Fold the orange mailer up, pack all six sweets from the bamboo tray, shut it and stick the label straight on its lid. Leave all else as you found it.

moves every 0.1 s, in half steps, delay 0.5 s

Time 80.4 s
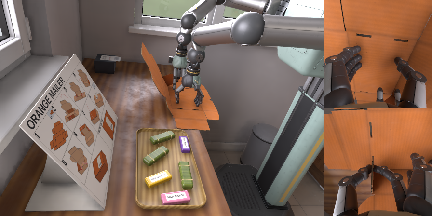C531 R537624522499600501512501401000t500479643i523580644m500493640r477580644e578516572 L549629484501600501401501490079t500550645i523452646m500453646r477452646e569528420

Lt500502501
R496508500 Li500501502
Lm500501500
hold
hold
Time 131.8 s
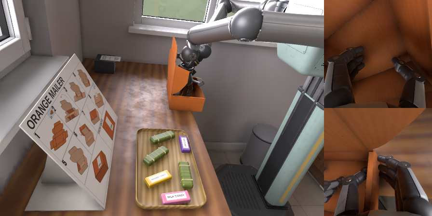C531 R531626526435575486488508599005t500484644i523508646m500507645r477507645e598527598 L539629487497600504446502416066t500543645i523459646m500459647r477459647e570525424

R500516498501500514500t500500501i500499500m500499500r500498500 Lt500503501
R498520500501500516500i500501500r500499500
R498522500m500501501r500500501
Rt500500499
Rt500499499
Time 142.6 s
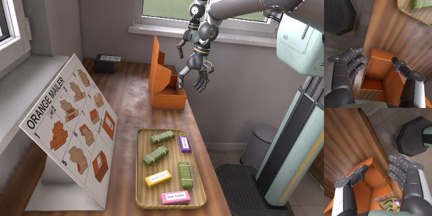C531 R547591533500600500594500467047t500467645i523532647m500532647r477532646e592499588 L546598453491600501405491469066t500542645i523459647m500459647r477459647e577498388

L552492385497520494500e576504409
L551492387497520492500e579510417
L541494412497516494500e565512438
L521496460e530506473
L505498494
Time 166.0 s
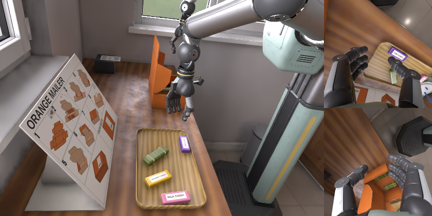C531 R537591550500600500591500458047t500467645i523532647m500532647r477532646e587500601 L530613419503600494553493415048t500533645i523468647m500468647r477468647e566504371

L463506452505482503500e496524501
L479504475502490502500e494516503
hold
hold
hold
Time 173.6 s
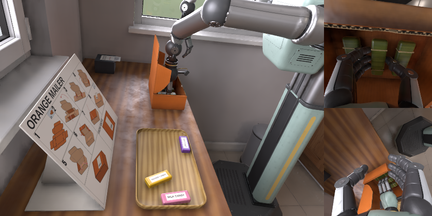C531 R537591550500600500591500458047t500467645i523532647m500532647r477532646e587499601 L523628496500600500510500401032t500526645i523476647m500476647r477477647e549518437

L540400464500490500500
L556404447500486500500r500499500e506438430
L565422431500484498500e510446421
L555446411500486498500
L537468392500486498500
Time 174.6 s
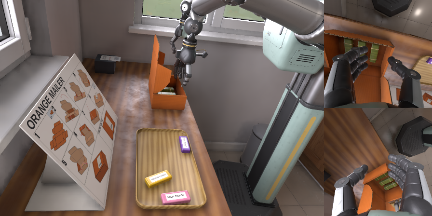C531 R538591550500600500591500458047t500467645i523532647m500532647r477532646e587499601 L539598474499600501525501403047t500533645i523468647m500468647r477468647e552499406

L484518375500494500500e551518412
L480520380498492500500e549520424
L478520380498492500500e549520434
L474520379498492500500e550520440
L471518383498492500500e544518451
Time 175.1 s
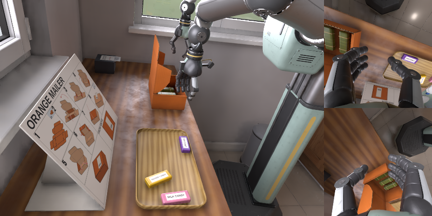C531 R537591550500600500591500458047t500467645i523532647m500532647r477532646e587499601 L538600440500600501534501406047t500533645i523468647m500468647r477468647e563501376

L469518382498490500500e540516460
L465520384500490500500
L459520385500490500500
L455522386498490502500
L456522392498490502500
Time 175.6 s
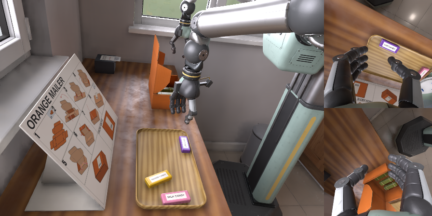C531 R537591550500600501591500458047t500467645i523532647m500532647r477532646e587499601 L531606408500600500541500409047t500533645i523468647m500468647r477468647e578506358

L459524398498492500500
L467526417498494500500
L478526445
L489516475498500502500
L499504494
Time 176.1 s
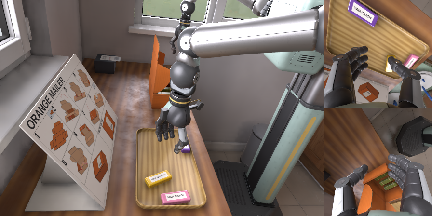C531 R537591550500600501591500458047t500467645i523532647m500532647r477532646e587500601 L520612376500600501549501413047t500533645i523468647m500468647r477468647e584511352

hold
L502496502
L500498502
L500512502500502500500
L500524502500504500500e492522503
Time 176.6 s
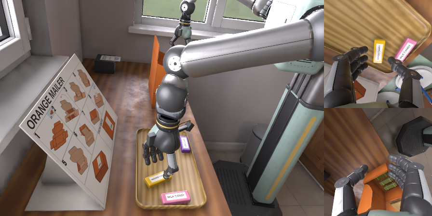C531 R537591549500600501591500458047t500467645i523532647m500532647r477532646e587499601 L514618363500600500551500414047t500533645i523468647m500468647r477468647e581514354

L502530500e492532503
L502530500e491524504
L502530502
L502526502
L502514502
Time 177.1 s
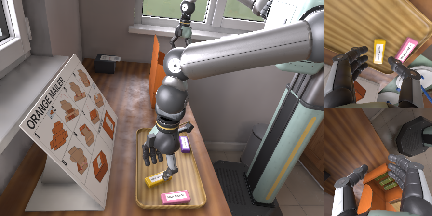C531 R537591550500600501591500458047t500467645i523532647m500532647r477532646e587500601 L514621363500600500550500413047t500533645i523468647m500468647r477468647e580516354

L502502502
hold
hold
Lt500498500i500502500m500502500r500502500
Lt500494500i500506500m500505500r500506500
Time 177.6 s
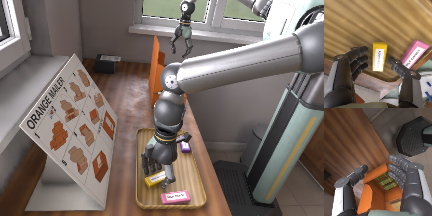C531 R537591550500600501591500458047t500467645i523532647m500532647r477532646e587500601 L514628363500600500550500413047t500533645i523468647m500468647r477468647e579521355

hold
Lt500494500i500506500m500505500r500506500
Lt500494500i500506500m500505500r500506500
Lt500494500i500506500m500505500r500506500
Lt500494500i500506500m500505500r500506500
Lt500497500i500506500m500505500r500506500
Lt500499499i500501499m500505500r500501499
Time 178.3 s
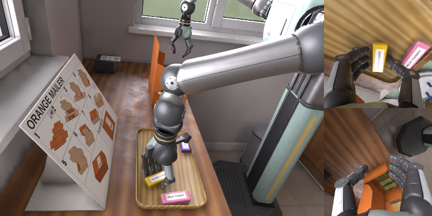C531 R537591550500600501591500458047t500467645i523532647m500532647r477532646e587500601 L514629363500600500550500413039t500529645i523473647m500472647r477472647e579521355

Lt500497499i500502499m500501500r500502499
Lt500491497i500504498m500502499r500504498
Lt500486495i500507498m500503498r500506498
Lt500484495i500508498m500506498r500508498
hold
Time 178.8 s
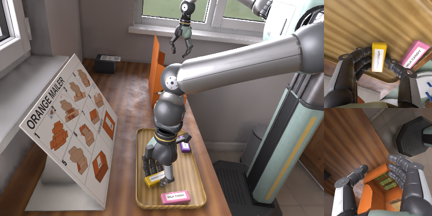C531 R537591550500600501591500458047t500467645i523532647m500532647r477532646e587499601 L514628363500600500550500413029t500526646i523478647m500479647r477478647e579521355

hold
L503476506i500509498
L507456517500502500500
L517444548498516500500
L527444581498532500500
L532458608498542502500e497474505
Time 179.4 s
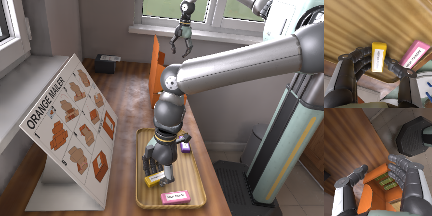C531 R537591550500600501591500458047t500467645i523532647m500532647r477532646e587499601 L514629363500600500550500413027t500523645i523478647m500478646r477478647e579521355

L537482615498544500500
L538496621498544500500
L538504623498542500500
L538502621498540500500e455492543
L538496621498540500500
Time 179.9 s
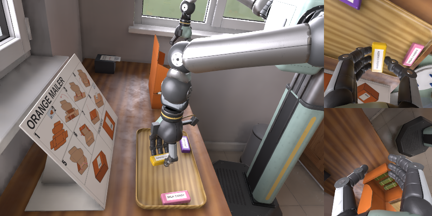C531 R538590550500600501591500458047t500467645i523532647m500532647r477532646e587499601 L519616382499600499527499404027t500523645i523479647m500478646r477478647e582515353

L540490621498540500500
L542486620500540500500
L541478617500542500500e451484566
L544470618498544502500e449478578
L543464614498544502500e454474583
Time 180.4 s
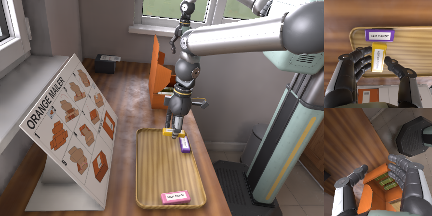C531 R537591550500600501591500458047t500467645i523532647m500532647r477532646e586500601 L528616411498600497491497400027t500523645i523479647m500478646r477478647e572513362

L539460613498544500500e459472587
L529460617498548500500e464452604
L515466615498550500500e472448613
L497476616498554500500e477470618
L476488614498556500500e483486609
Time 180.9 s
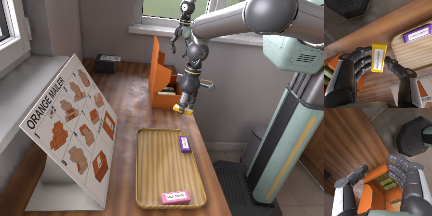C531 R537591550500600501591500458047t500467645i523532647m500532647r477532646e586499601 L539610443495600497453495412027t500523645i523479647m500478646r477478647e559508381

L453500610498556502500
L436512599498554502500
L427530590498556502500
L427544580500552502500
L440556560500530502500
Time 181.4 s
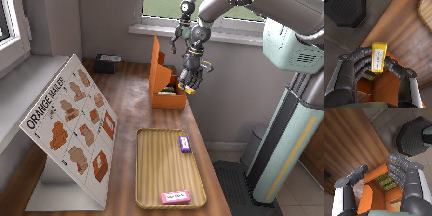C531 R538591550500600500591500458047t500467645i523532647m500532647r477532646e586499601 L540603476493600497416493446027t500523645i523479647m500478646r477478647e551498412

L454562541500510502500
L473554519
L487540504
L496528499
L500518498
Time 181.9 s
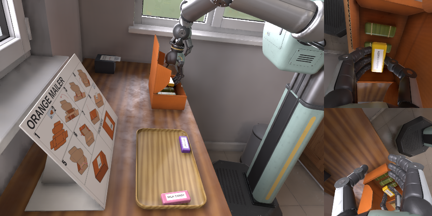C531 R537591550500600500591500458047t500467645i523532647m500532647r477532646e586499601 L521613500492600498401492488027t500523645i523479647m500478646r477478647e550506439

L499508496
hold
hold
hold
Lt500493498i500505499m500504499r500504499
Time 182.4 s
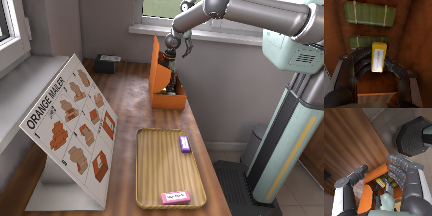C531 R537591550500600500591500458047t500467645i523532647m500532647r477532646e587499601 L517623503492600499401492488027t500523645i523479647m500478646r477478647e551514445

L502498498t500499500i500500501m500501500r500501500
Lt500501500i500499500m500499500r500499500
L504498497i500499500
L504496497t500500499i500498500m500498500r500499500
L504490497t500501500i500498500r500498500
L507468495t500505500i500494500m500495500r500495500
L515444491t500509500i500491500m500492500r500492500
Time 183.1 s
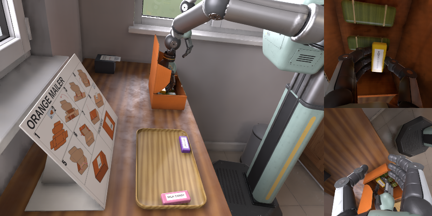C531 R537591550500600500591500458047t500467645i523532647m500532647r477532646e586499601 L517623503492600499401491488029t500524645i523478647m500478647r477478647e551514445

L534424476
L557418455500502498500t500505500
L574436436i500498499
L581464420501502496500
L577482407
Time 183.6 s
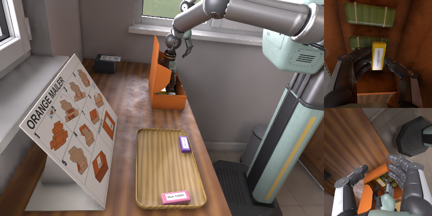C531 R537591550500600500591500458047t500467645i523532647m500532647r477532646e587499601 L518619503491600499401491488035t500527645i523474647m500474647r477474647e550510442

L565496399499502496500e507486405
L543508389499502496500e513494402
L521516380499502496500e519502391
L501522380499502496500
L486526377499500496500
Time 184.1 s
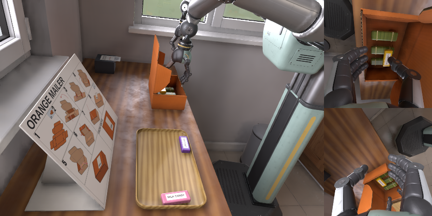C531 R538591550500600500591500458047t500467645i523532647m500532647r477532646e587499601 L535603487492600500401492489047t500533645i523468647m500468647r477469647e551498419

L480526378499500496500
L480524380499502496500e541516411
L483522381e547520412
L485518381500502498500e553532411
L491516382499502496500e555534421
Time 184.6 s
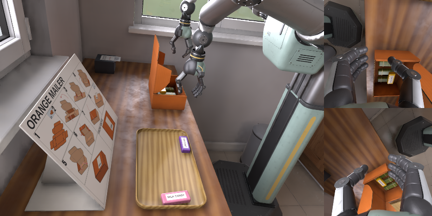C531 R537591550500600500591500458047t500467645i523532647m500532647r477532646e587500601 L542607456495600500401495491047t500533645i523468646m500468647r477469647e557500389

L493514383499502496500e560538424
L497518405e547532447
L499522437e527524471
L499514470e510510490
L501504492e500500500
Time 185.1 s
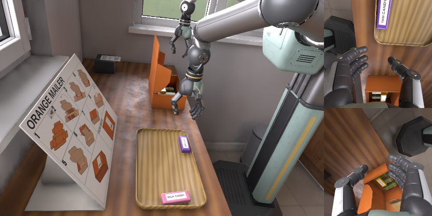C531 R537591550500600500591500458047t500467645i523532647m500532647r477532646e587500601 L537614420499600500400499493047t500533645i523468646m500468647r477469647e571506364

Le496500503
hold
hold
L508512499500502500500
L511526496500504500500e500524498
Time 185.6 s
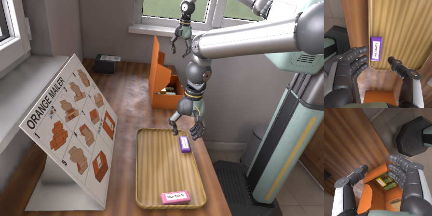C531 R537591550500600501591500458047t500467645i523532647m500532647r477532646e587500601 L536618405500600501400500493047t500533645i523468646m500468647r477469647e579512355

L509534496e498532498
L504530497e494526503
L498518500
L494504501
L486498501
